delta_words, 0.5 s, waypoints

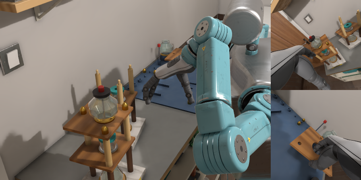R 290 793 1759, 0 100 0, -86 0 51, 25, tips 14 26 124, 24 66 126, 6 67 125. L 69 477 776, 0 100 0, 99 0 -16, 96, tips 15 12 123, 21 -106 124, 4 -106 125. Base. Camera 878, -3 50 87, 100 6 0

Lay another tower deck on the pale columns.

R left 35 up 98 near 62 ccw 1 close 15t503521494i498488496m500492497 L right 0 B500500500
